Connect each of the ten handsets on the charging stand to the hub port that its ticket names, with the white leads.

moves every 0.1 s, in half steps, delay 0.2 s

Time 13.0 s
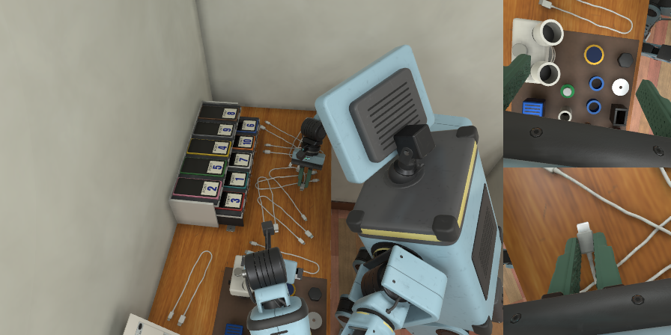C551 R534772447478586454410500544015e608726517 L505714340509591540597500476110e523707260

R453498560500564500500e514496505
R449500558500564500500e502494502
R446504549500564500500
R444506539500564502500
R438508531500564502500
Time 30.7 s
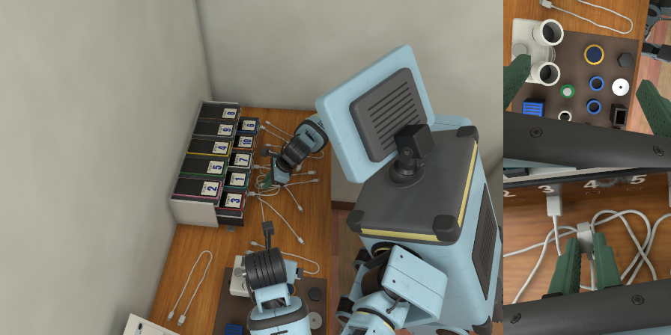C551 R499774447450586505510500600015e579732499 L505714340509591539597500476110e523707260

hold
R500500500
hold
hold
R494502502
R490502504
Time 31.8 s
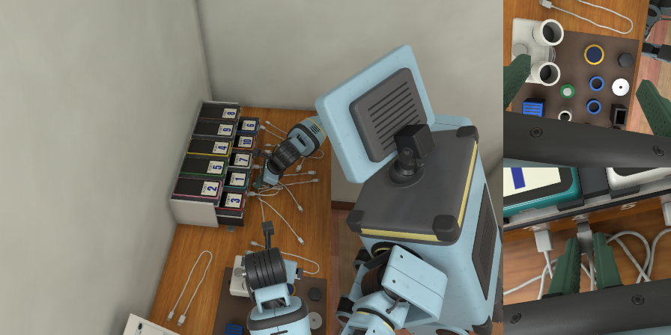C551 R492776449451587508515500599015e575732497 L505714340509591540597500476110e523707260

R472500505
hold
hold
hold
R488500503
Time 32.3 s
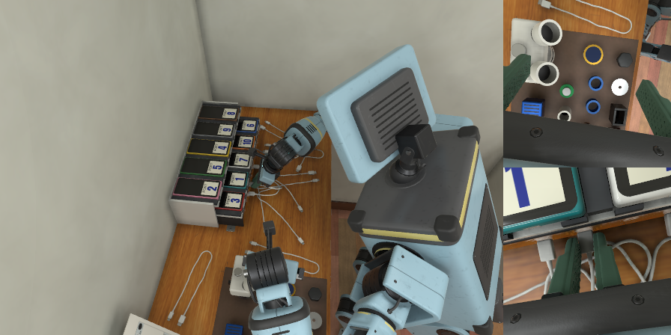C551 R490776449453588508515499599015e574731495 L506714340509591540597500476110e523707260

R496500502500500506510
R496500502500500506507
hold
hold
R504496500
R520480501
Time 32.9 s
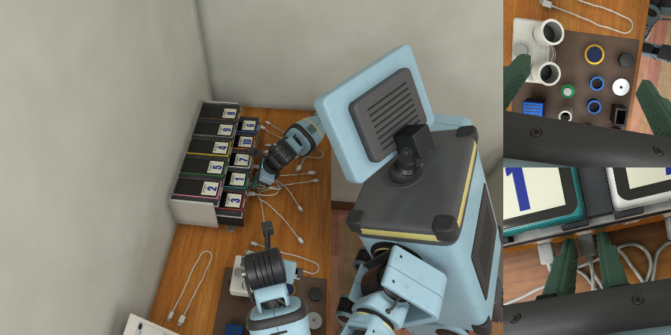C551 R490776450450586508515500599022e575732496 L505714340509591540597500476110e523707259

R534458506500496500511
R537442524500488498500e532464538
R536438546500478496512 L504502506500502500493
R533436556500474496500 L514518543500510500500
R533438560500476498510 L526534581500520500491
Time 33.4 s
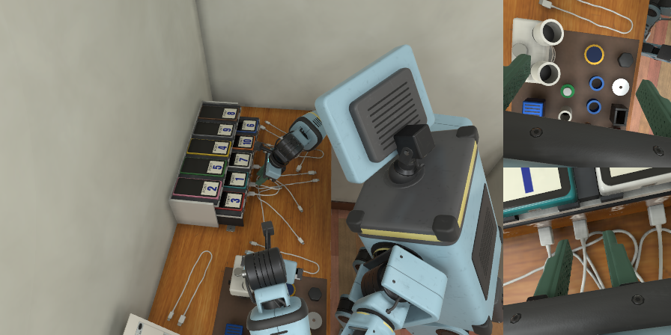C551 R497766453450587504509500600040e582725504 L505714340509591540597500476110e523707260

R533438562500476498500 L533540598498526500500e441478555
R533442560500474496510 L533540598498526500493e439478561
R533440558500474496500 L533538598500524500500e439480571
R533438560500476496509 L533540598502524500493
R533440560500476498500 L533538598502524500500
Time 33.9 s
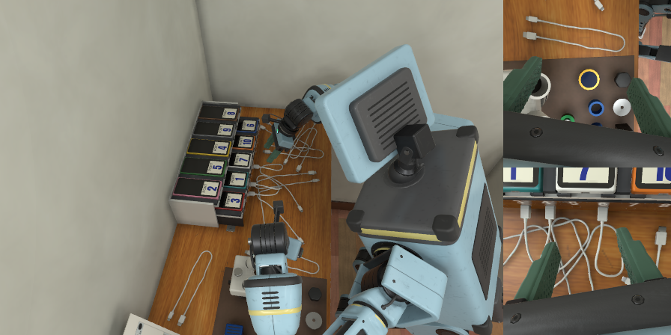C551 R506749469453588493484500599062e596718513 L513724362517592536590500457088e508703275

R535440560502474498510 L533540600500526500493
R535440562502474496500e533470512 L533540600500526500500
R535438562502476496509 L533540598500524500493
R535440560502476498500 L533540598502524502500
R535442560502474498510 L533542598502524502493e472510617
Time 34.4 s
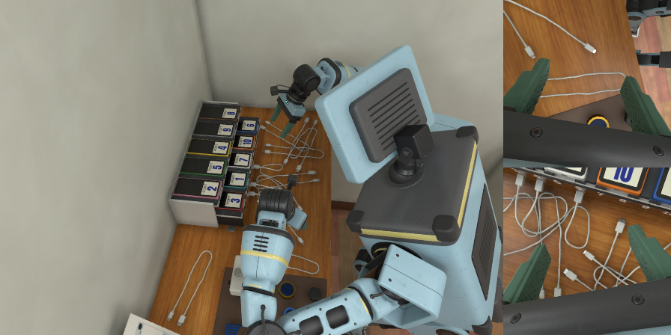C551 R515732486458589483461500592088e607711518 L522734389525592530578499437068e493702303

R533440560502476498500 L531540598500524500500e483508613
R533438560502476498510 L531540600500524500493e492512620
R535440560502476496500 L531538598502524502500e501518614
R533442556502476498500 L531540598502524502493e509518611
R520466533502486498500 L531540598500524502500e517520609
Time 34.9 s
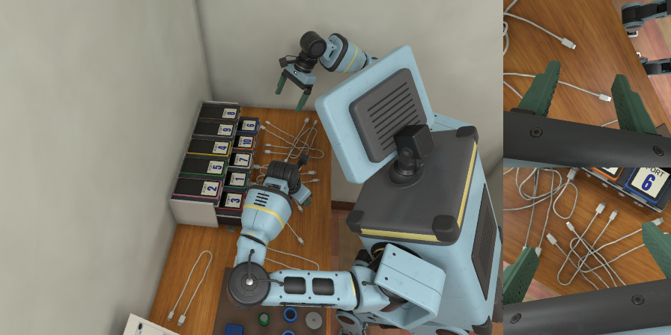C551 R525715502465590475441500581110e610705518 L531746416531592523561499421053e489705335

L531542600500526502493e527520611
R500502502500500500500 L529540598502524500500
R498502500500500500500 L528538595502524500493
L530544594500524502500
L528548593502524502493
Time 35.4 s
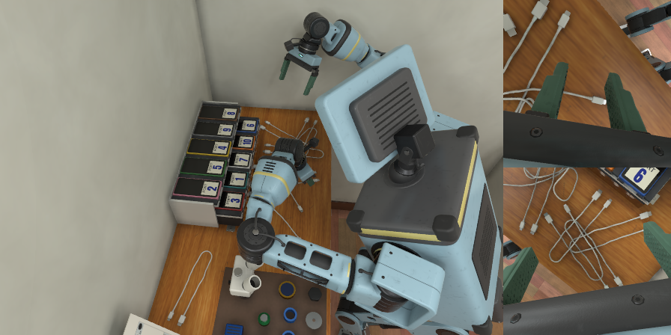C551 R529709508468590472434500575110e610702518 L539756442536592515541499409033e497712365

L524556585502524502500e562528585
L521558569502520502500e559522571
L512538541502512502500e538516542
hold
hold
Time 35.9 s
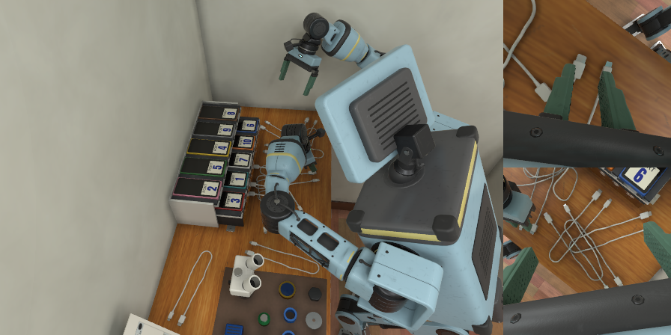C551 R529709508468591472434500575110e609702518 L547770464537592507520499402025e512719386

hold
hold
hold
hold
R502500502
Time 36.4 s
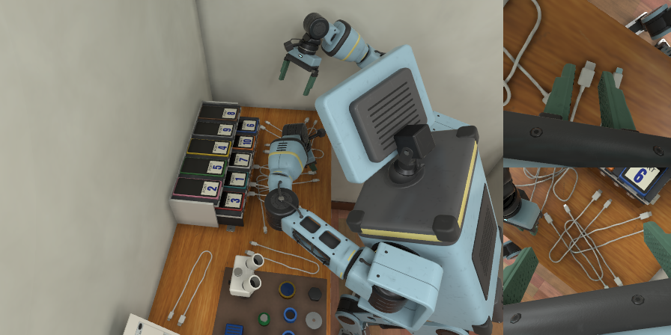C551 R529709508468591472434500575110e610702518 L547771465537593508520500402025e512719385

hold
L500502500
hold
hold
L494516498500512500500
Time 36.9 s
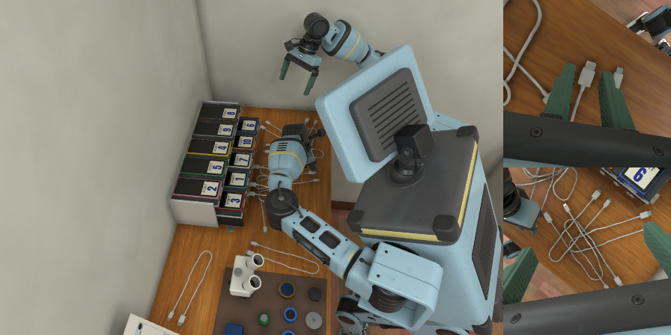C551 R529709508468591472434500575110e610702518 L547771465537593508520500402025e512719385

L490532494500524500500
L494538496498520500500
L496534498
L500530500500502500500
L500524500
